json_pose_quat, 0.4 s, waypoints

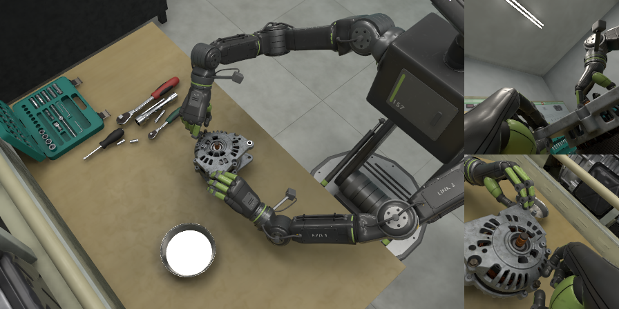R 488 -398 854, 1 12 -99, 90 44 7, 9, tips 17 30 106, 17 66 108, 7 43 74, -9 41 66, -21 39 59. L 560 -247 875, 23 -92 -31, -10 29 -95, 10, tips 14 -32 123, 18 -56 124, 4 -58 124, -12 -54 121, -28 -56 109. Camera 855 181 1968, -30 -37 -88, -76 65 -1
{"right": {"position": [0.488, -0.398, 0.854], "rotation": [0.027, -0.527, -0.847, -0.057], "gripper": 0.009, "thumb": [0.017, 0.030, 0.106], "index": [0.017, 0.066, 0.108], "middle": [0.007, 0.043, 0.074], "ring": [-0.009, 0.041, 0.066], "little": [-0.021, 0.039, 0.059]}, "left": {"position": [0.560, -0.247, 0.875], "rotation": [0.065, -0.108, 0.801, -0.585], "gripper": 0.010, "thumb": [0.014, -0.032, 0.123], "index": [0.018, -0.056, 0.124], "middle": [0.004, -0.058, 0.124], "ring": [-0.012, -0.054, 0.121], "little": [-0.028, -0.056, 0.109]}}

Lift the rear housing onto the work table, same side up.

{"right": {"position": [0.488, -0.399, 0.862], "rotation": [0.027, -0.527, -0.847, -0.056], "gripper": 0.008, "index": [0.018, 0.064, 0.108], "middle": [0.007, 0.043, 0.073], "ring": [-0.009, 0.041, 0.065]}, "left": {"position": [0.561, -0.245, 0.877], "rotation": [0.064, -0.110, 0.801, -0.585], "gripper": 0.000, "thumb": [0.018, -0.064, 0.108], "index": [0.020, -0.038, 0.117], "middle": [0.004, -0.050, 0.120], "little": [-0.028, -0.056, 0.110]}}
